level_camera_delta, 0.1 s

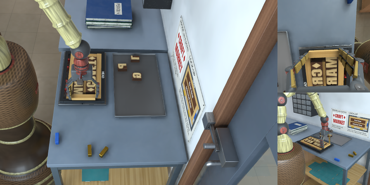R -162 1146 915, 1 100 -9, -100 0 -7, 111. Base. Camera 1197, 7 77 64, 100 -9 0

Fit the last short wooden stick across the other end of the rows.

R498501514500500500491 B500500500
